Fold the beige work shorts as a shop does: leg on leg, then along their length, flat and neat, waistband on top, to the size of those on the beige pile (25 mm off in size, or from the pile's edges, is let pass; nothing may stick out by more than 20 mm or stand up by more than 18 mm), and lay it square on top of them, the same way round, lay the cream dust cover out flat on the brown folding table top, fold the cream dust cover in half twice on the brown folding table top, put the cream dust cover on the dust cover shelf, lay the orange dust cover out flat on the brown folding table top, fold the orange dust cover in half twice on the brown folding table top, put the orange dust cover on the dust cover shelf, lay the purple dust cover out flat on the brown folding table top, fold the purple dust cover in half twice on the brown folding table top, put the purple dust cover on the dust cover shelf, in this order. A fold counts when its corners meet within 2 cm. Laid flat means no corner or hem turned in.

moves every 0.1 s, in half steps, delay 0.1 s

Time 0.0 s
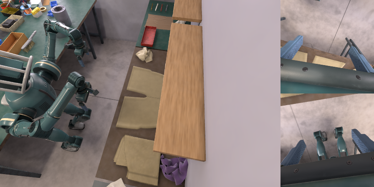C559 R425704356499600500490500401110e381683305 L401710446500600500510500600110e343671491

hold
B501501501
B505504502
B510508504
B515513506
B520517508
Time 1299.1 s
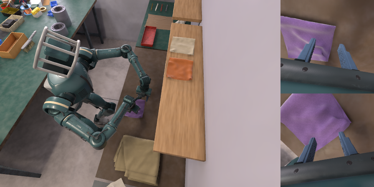C559 R491769371509599514584500446054e445714300 L507769396494599486598503479054e475710470

R536514498504466502500 L497512499499494503500
R536520498504466502500 L496520500502500503500
R534522499505470501500 L497524502
R530522499505474501500 L497522502499500503500
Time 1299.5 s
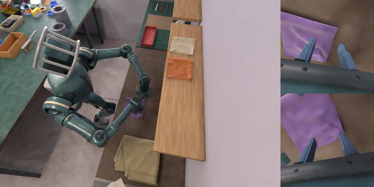C559 R498773371503598519595503469054e448717305 L506773396493599485598505483054e475712470

R523520500503478501500e512504521 L497518502499500503500
R516514500501486502500 L498514501
R507506500500494500500
R502502499
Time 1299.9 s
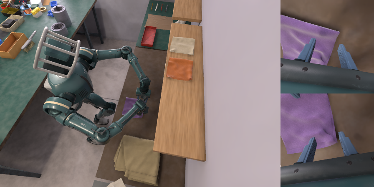C559 R503776371499598521598505482054e449718308 L506776396491599485598506483054e475714470

hold
R500500500500500500500
R500500500 L500502500
R500506500 L499506498
R500512500 L499514498
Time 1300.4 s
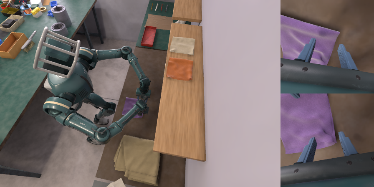C559 R503776371499598521598505483054e449718308 L506777396492599485598506483054e475714470

R501522502 L502522499e502504492
R501526502 L502528499
R501528502 L502526499
R499524503 L500524500
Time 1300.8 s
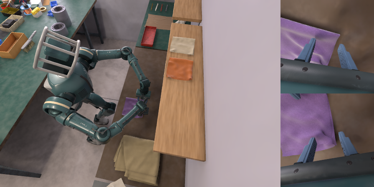C559 R503781371499598521598505483054e449721309 L506781396491599485598506483054e475716469

R499518503 L500518500
R500512500 L500512500
hold
L500502500
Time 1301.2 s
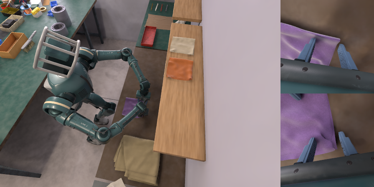C559 R503785372499598521598505483054e449722309 L506785396492599485598506483054e475717469

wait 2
R500502500
R500504500 L500504500
R501506502 L499506498
R501506502 L499506498
L499508498501500502500
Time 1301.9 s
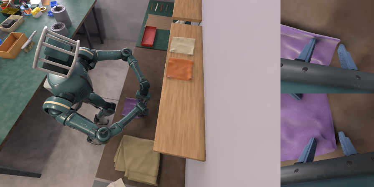C559 R503785372499598521598505482053e449723309 L506785396492599485598506483054e475717469

hold
hold
hold
R499508503501498502496 L499506498501500502496
R498506501 L497506499
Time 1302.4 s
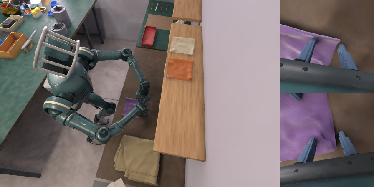C559 R503785372499598521598505482052e449723309 L506785396492599486599506484051e475717468

R497506502501500502496 L496506500499500503496
R495506503 L494506501
R494506501500500500496 L494506501501502502496
R494506501 L491506501501502502500
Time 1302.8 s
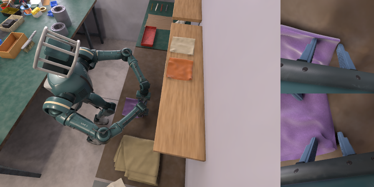C559 R503785372499598521598505482044e449723309 L506785396492599486599505484045e475717468

R497506502501500502496 L491506501501500502496
R495506503
R497506502500498500496 L494506501499500503496
R494506501
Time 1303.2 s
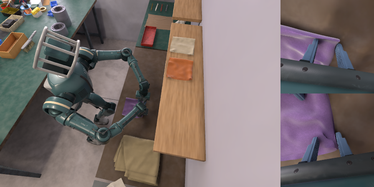C559 R502785372499598521598505483037e449723309 L505785396492599486599505484039e475717469

R496506500500500500496 L494506501501500502496
L494508501
R498506501500500500496 L494508501501500502496
R497506502 L494506501
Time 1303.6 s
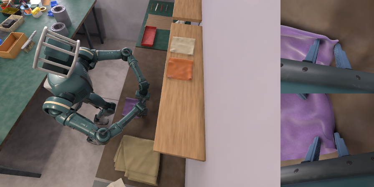C559 R501785372498598521598505483030e449723308 L505785396492599486599505484033e475717469

R498508501500500500496 L496506500499502503496
R498506501 L496506500
R497506499500500500497 L497506502500500500496
R496506500
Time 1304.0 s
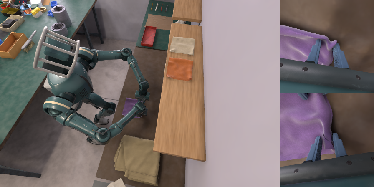C559 R501785372498598521598505483025e449723308 L504785396492599485598506483026e475717470

L498508501500500500497
R496508500 L497508502
L497506502
R496508500
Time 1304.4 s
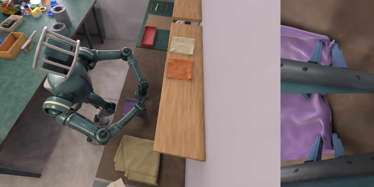C559 R500785372499598521598505483025e448723308 L503785396492599485598506483023e475717470

L497506502
R496506500
L498506501501500502505
hold
hold
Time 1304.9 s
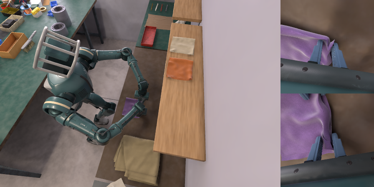C559 R500785372499598521598505483025e448723308 L503785396491599485598506483027e475717470

L498506501500500500497
hold
hold
hold
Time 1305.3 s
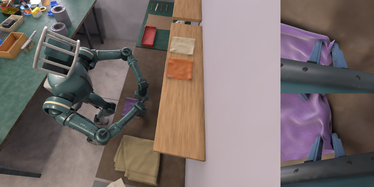C559 R500785372499598521598505483025e448723308 L503785396491599485598506483025e475717470

R497508499498500501496 L499506503500500500496
R496508500
L498508501500500500496
R496506500500500500496
